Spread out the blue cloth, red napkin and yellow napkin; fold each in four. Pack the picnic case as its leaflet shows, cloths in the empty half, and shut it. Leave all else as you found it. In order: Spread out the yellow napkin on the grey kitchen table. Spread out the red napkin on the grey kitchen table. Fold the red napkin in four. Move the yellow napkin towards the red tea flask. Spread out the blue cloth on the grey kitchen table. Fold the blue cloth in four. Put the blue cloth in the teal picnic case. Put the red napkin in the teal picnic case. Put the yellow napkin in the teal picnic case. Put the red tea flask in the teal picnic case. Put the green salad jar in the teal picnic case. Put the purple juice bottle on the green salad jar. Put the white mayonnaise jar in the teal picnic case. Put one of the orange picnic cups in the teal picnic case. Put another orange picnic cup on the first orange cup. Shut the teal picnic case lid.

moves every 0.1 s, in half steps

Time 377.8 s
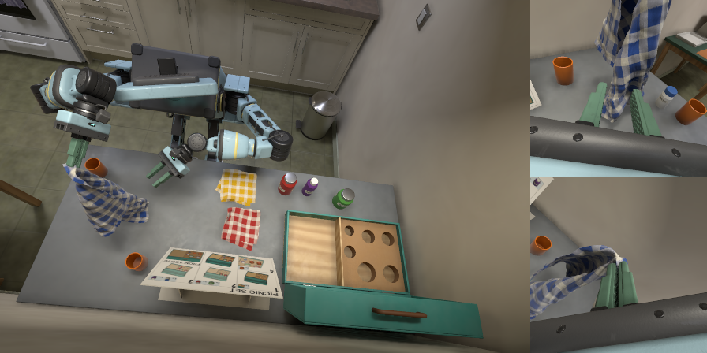C564 R396663326479543412457415469003e348685397 L424723343429532437433499574032e540713386

R490500500500520500500 L479506486502492498500
R489500498500520502500 L479506486502492498500
R491500498500520502500 L479506486502492498500
R490500500500518500500 L479506486502492498500e469488488
R490500500498518500500 L479506486502492498500
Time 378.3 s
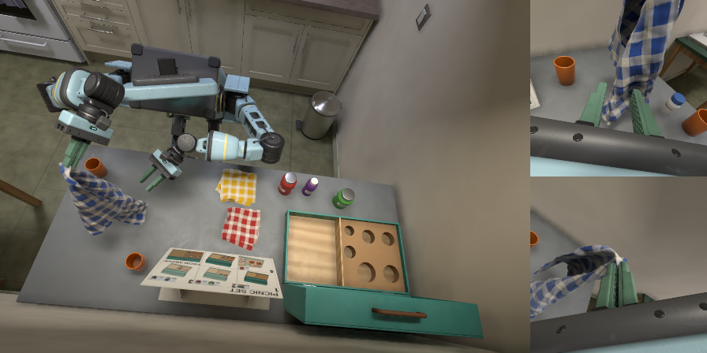C564 R393663325464543417453415477003e354683397 L418725339435535432428499569032e532711381

R490498500498520500500 L479504486502492498500
R492498500500518500500 L479504488502492498497
R494500501500516500500 L484504489502494498500
R492500501500514500500 L484504491500494498500
R494500501500512500500 L488504492500496498500
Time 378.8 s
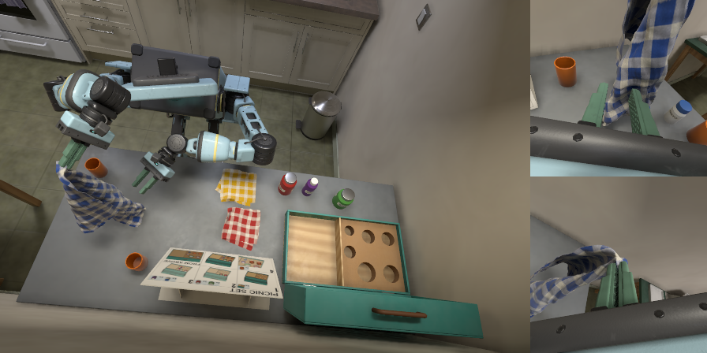C564 R391663325451542424450415485003e359681397 L413726336440537429424500565029e524710378

R496500499500510500500 L491502494502496498500
R498500500 L495500495
R500500500500502500500 L495500497
R498500500500502500500
hold
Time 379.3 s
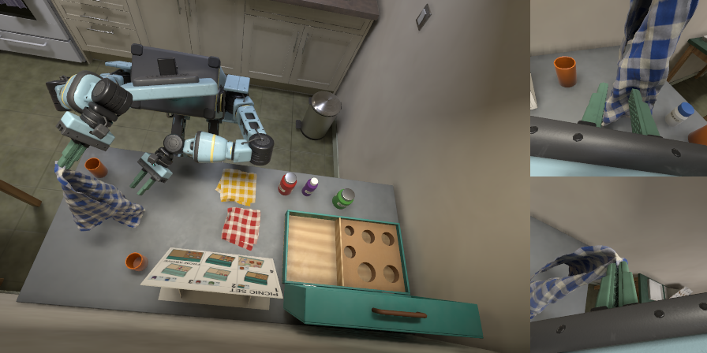C564 R390663325448542426449415487003e361681397 L412726335441538428423500563029e521710378

hold
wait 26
L500500498500502500500
L499500494500508500500
L500502488500514500500
L501502482500520500500
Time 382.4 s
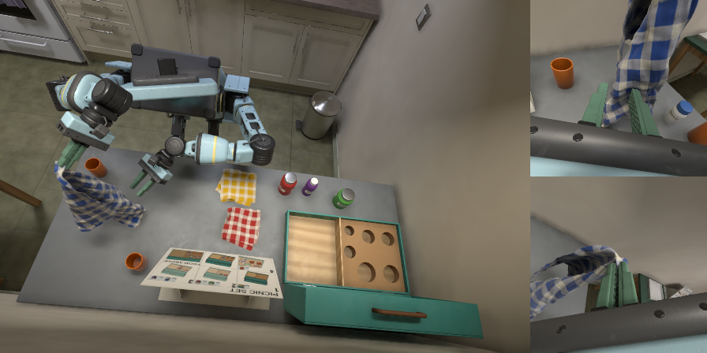C564 R390663325448542426449415487003e361681397 L412726334437538432426500568029e523711378

L500502480500524500500e520504506
L500502478500524500500e522500508
L500500480500524500500e511496506
L500502480500526502500e511496506
L500500480500526502500
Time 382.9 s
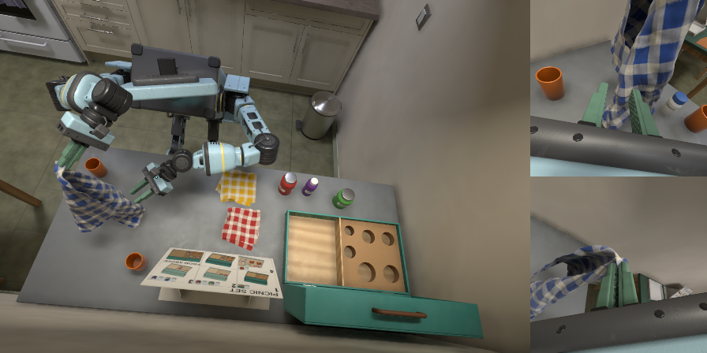C564 R390663325448542426449415487003e361681397 L412727328424538448443500582029e527711379

L500500480500524500500
L500498480500524500500
L500500480500524500500
L500502480498524500500
L501502484498522500500
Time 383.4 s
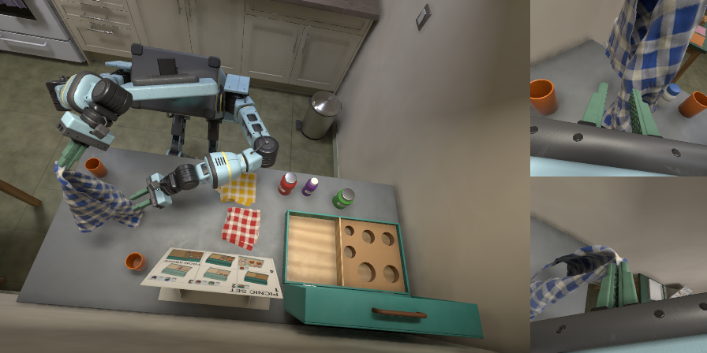C564 R390663325448542426449415487003e361681397 L412727323414538466463500593029e526716378

L502502487500518500500
L501500494500512500500
L500500498
L500500500500502500500
hold
